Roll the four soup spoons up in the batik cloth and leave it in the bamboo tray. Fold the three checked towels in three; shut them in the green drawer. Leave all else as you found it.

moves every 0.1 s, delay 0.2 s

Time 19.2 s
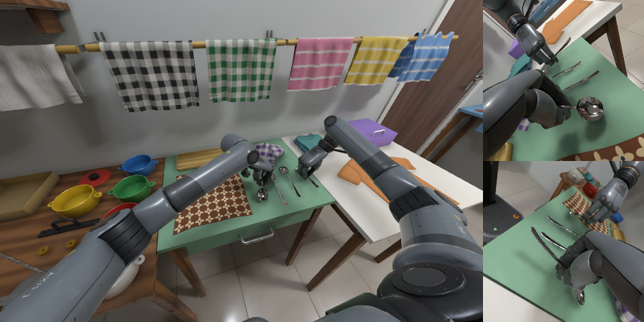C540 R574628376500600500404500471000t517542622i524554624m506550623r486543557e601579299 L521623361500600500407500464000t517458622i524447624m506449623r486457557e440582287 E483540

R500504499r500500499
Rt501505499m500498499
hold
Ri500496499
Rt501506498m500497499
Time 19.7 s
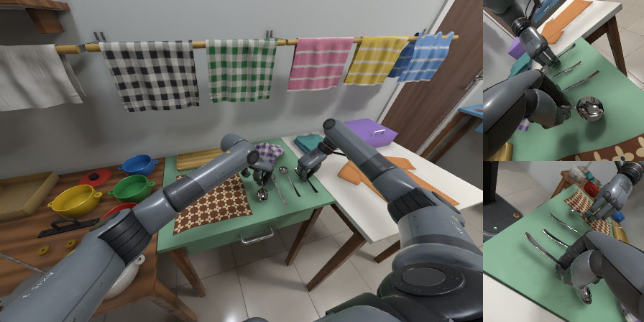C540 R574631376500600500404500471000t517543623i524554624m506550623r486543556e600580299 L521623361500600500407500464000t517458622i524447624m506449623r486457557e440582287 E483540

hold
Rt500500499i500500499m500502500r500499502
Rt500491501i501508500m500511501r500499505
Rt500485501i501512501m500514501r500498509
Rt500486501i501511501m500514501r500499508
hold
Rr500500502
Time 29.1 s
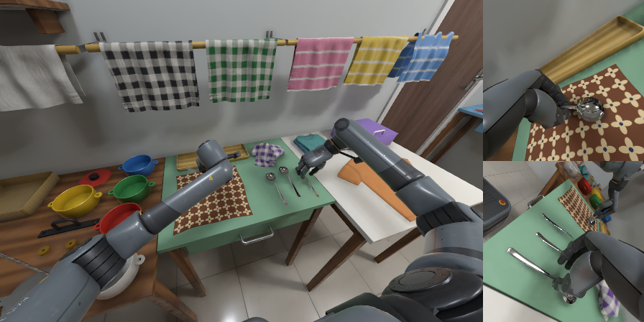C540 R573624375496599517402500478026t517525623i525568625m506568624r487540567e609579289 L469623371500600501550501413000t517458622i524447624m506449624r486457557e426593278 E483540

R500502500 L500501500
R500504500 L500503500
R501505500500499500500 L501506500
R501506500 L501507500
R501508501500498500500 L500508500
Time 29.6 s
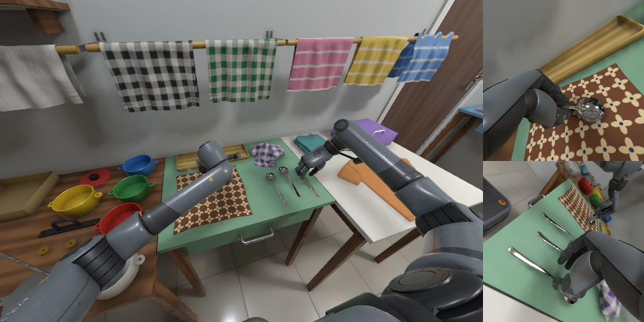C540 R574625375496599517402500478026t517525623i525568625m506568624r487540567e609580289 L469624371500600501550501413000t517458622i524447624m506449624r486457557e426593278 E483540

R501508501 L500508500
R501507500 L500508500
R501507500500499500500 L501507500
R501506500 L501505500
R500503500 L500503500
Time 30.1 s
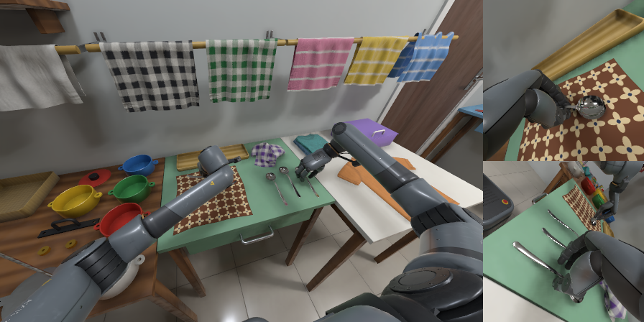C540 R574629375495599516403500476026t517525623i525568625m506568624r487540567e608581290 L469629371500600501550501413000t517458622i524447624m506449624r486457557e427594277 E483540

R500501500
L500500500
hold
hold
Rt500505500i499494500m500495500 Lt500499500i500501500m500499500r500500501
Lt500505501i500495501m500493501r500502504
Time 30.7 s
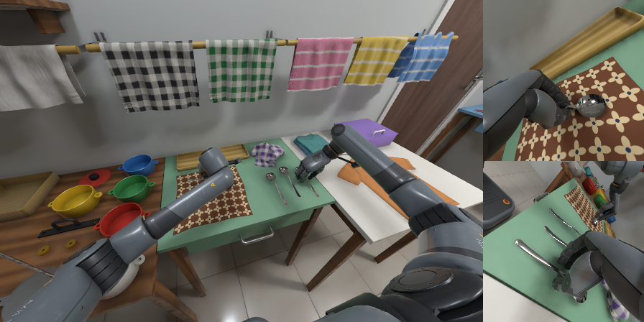C540 R574631375495599516403500475026t517525623i525568625m506568624r487540567e607582290 L469630371500600501550501413000t517458622i524447624m506449624r486457557e427595277 E483540

Rt500505500i499494500m500495500 Lt500513501i501488501m500486501r500503507
R500500500t500504500i499494500m500495500 Lt500514501i501487500m500486501r500502507
Rt500503500i499494500m500495500 Lr500500505
Rt500503500i499493499m500495500
Rt500504500i499493499m500495500
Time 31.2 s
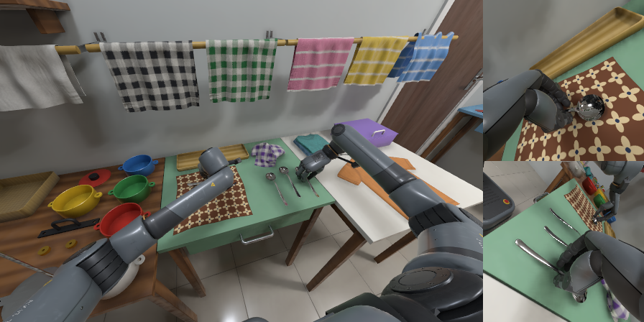C540 R574631376495599516403500475013t517531623i525561625m506562625r487540567e607582290 L469630371500600501550501413016t517469623i525437625m506437625r487460564e427595277 E483540

Rt500504500m500495500 Lr500500501
Rt500499500i500499500m500495500
Rt500502499i500499499m500499499
Rt501508498i500497499m500498499r500500498
Rt501513496i500495498m500497498r500500497
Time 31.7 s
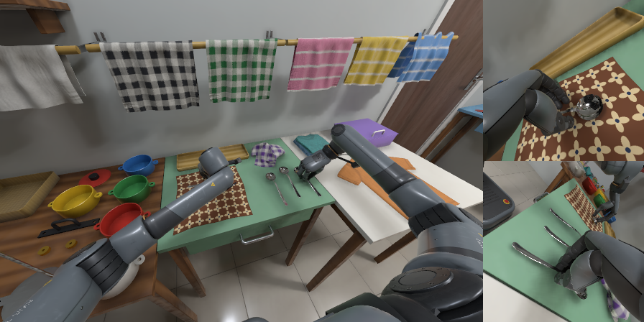C540 R574631376495599516403500475003t517534624i524553625m506554625r487540567e607582290 L469630371500600501550501413024t517473623i525433625m506433625r487460567e427595277 E483540

Rt501512496i499494498m500496498r500500497
Rt501509497i500494498m500496498r500500497
Rr500500497
Rr500500497
Rt501507498m500498499r500500497
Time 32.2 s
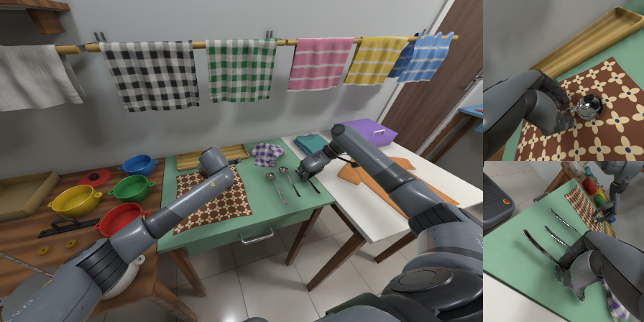C540 R574631376495599516403500475000t517541622i524552624m506551623r487541563e607582290 L469630371500600501550501413024t517473623i525433625m506433625r487460567e427595277 E483540

hold
Rr500501497
Rt501506498i500496498m500499499r500500499
Rt501497500i500504500m500506501r500500503
Rt500488501i501511500m500513501r500498506
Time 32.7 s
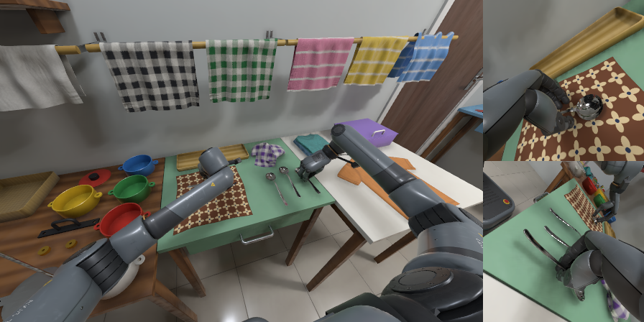C540 R574631376495599516403500475000t517541622i524551624m506551623r487541558e607582290 L469630371500600501550501413024t517473623i525433625m506433625r487460567e427595277 E483540

Rt500486502i501511501m500515502r500499506
Ri501511500m500510501r500500505
hold
Rt500498500i500504500
hold
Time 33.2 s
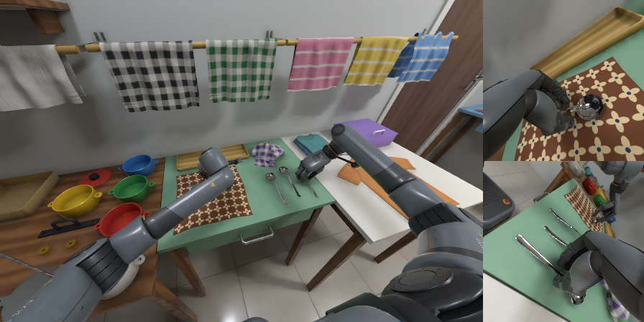C540 R574631376495599516403500475021t517528624i525565624m506566625r487540566e607582290 L469630371500600501550501413024t517473623i525433625m506433625r487460567e427595277 E483540

hold
hold
L500491499
L500480499t500501500m500499500
L498468499500503500500
L494462497499506500500t500502500i500498500m500498500e488487505
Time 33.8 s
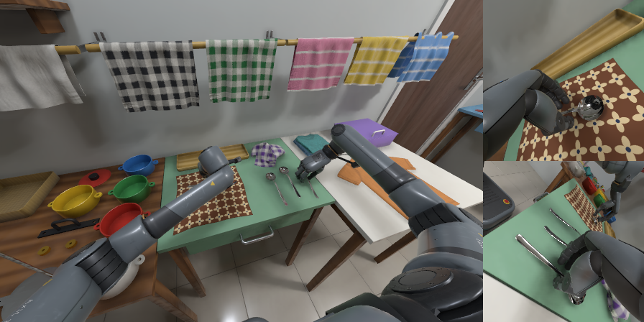C540 R574631376495599516403500475024t517527623i525567624m506567624r487540566e607582290 L469627371500600501550501413024t517473623i525433625m506433625r487460567e427594277 E483540

L485464492499509500500t500502500e478489499
L475470488500511500500t500502500i500498500m500498500
L467478484500511500500
L463483482499510500500t500502500i500498500m500498500
L462487482499508500500
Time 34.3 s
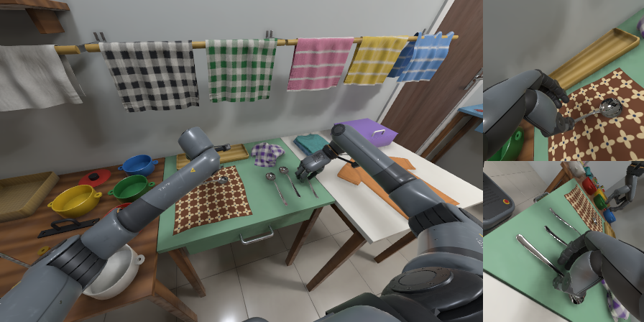C540 R574631376495599516403499475024t517527623i525567624m506567624r487540566e607582290 L461610367500600501536501407029t517476624i526431625m506431625r487460567e418590277 E483540

L462490482500507500500
L461492482500506500500
L461494481499506500500t500501500i500499500m500499500
L461496481499506500500e473497472
L461497482499506500500t500501500i500499500m500499500
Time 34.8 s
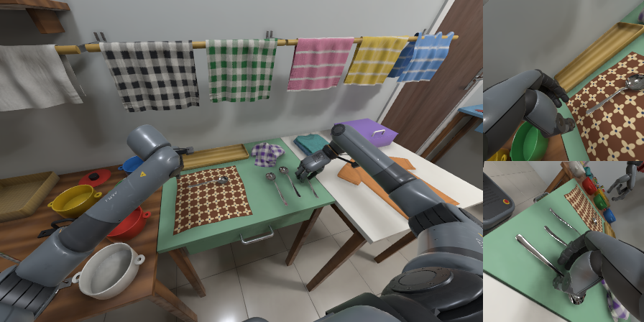C540 R574630376495599516403499475024t517527623i525567624m506567624r487540566e607582290 L440603357500600501523501403032t517477623i526429625m506429625r487460567e402591264 E483540

L463497483499505500500t500501500
L468498484500504500500
L476500488500503500500
L484500492
L492500497
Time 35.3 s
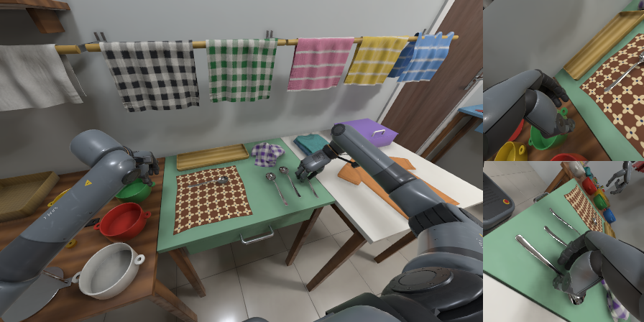C540 R574630376495599516403499475024t517527623i525567624m506567624r487540566e607582290 L421602348500600501513501401034t516478623i526428625m506428625r487460567e390590249 E483540

hold
L500500500
hold
hold
R501500497
R502500494
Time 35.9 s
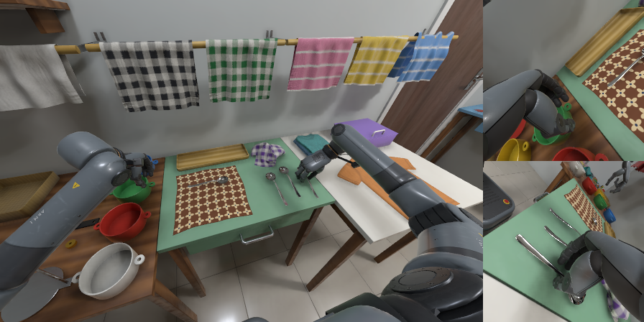C540 R574630376495599516403500475024t517527623i525567624m506567624r487540566e607582290 L418602346500600500512500401034t516478623i526428625m506428625r487460567e388590246 E483540

R503501491500501500500
R504501489
R503501491
R502501494
R501501497500501500500
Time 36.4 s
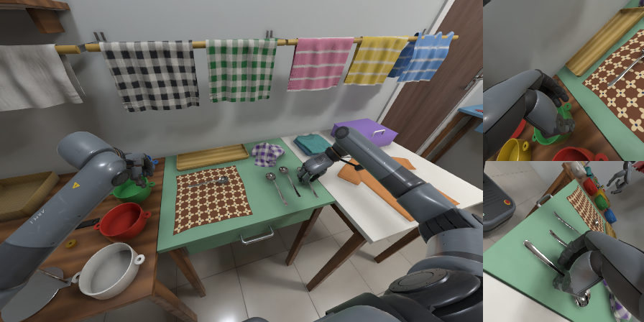C540 R576631372496599516403500476024t517527623i525567624m506567624r487540566e610581286 L418602346500600500512500401034t516478623i526428625m506428625r487460567e388590246 E483540

hold
hold
Rt500503500i500499500m500497500
Rt500505500i500496500m500495500
Rt500505500m500495500
Rt500504500i500496500m500495500
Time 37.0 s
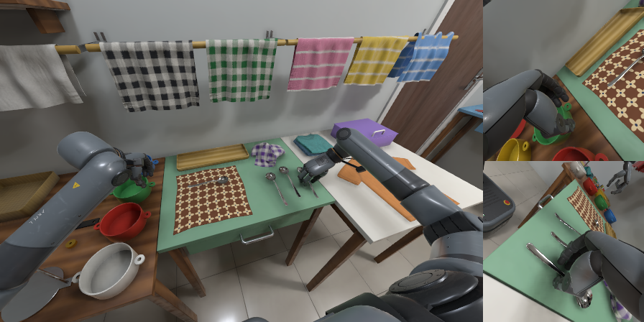C540 R576631371496599517403500477023t517527623i525567624m506566625r487540566e611581285 L418602346500600500512500401034t516478623i526428625m506428625r487460567e388590246 E483540

Rt500504500i500496500m500495500
Rt500504500i500496500m500495500
Rt500504500i500495500m500495500
Rt500504500i500495500m500495500
Rt500499500i500495500m500499500
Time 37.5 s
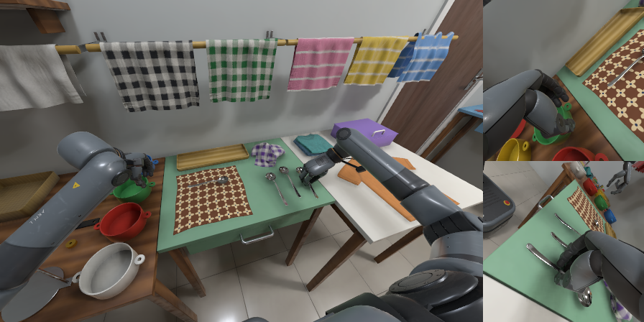C540 R576631371496599516403499477009t517535624i525562625m506558625r487540566e611581285 L418602346500600500512500401034t516478623i526428625m506428625r487460567e388590246 E483540

Rt500499500i499495500
Rt500503499i500499499m500498499
Rt501509498i500498499m500496499r500500499
Rt501510497m500495498r500500497
Rt501508498i500497499
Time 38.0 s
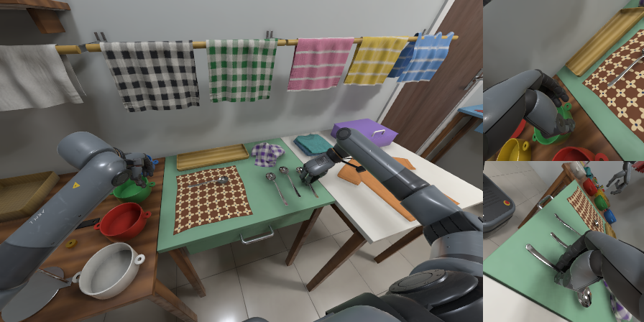C540 R576631371495599516403499477005t517534624i524557625m506556625r487540566e611581285 L418602346500600500512500401034t516478623i526428625m506428625r487460567e388590246 E483540

Rr500500497
Rr500500497
Rr500500497
hold
Rr500501498
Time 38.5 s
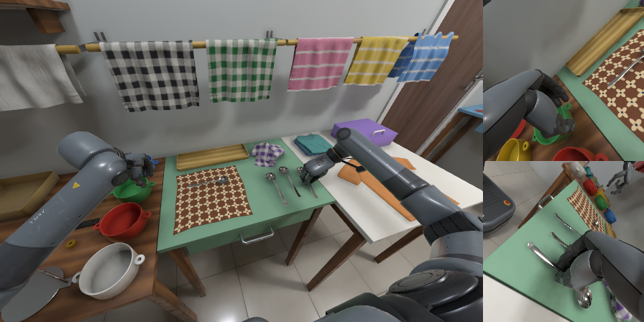C540 R576631371496599516403500477003t517536624i524558625m506555625r487540562e611581285 L418602346500600500512500401034t516478623i526428625m506428625r487460567e388590246 E483540

hold
R500499501
R500497501r500501498
R500494500
R500491500
R500491500
